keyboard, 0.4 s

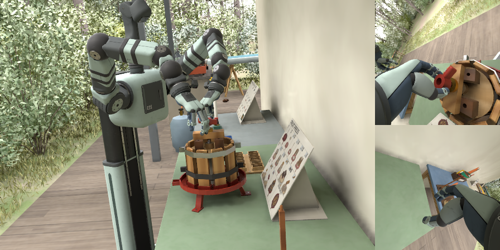R 1 299 1137, 1 100 0, 55 0 -83, 53, tips 13 6 104, 20 72 105, 6 72 105, -8 34 55. L 43 357 1489, -1 100 -1, 68 1 73, 30, tips 12 -16 104, 20 -60 105, 4 -59 105, -8 -36 47. Base. Camera 686, -2 24 97, 99 10 0

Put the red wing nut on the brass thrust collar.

L> r6 s1 k9 j8 z26 thumb 1 10 0 index 0 -13 0 middle 1 -13 0 ring 0 2 6
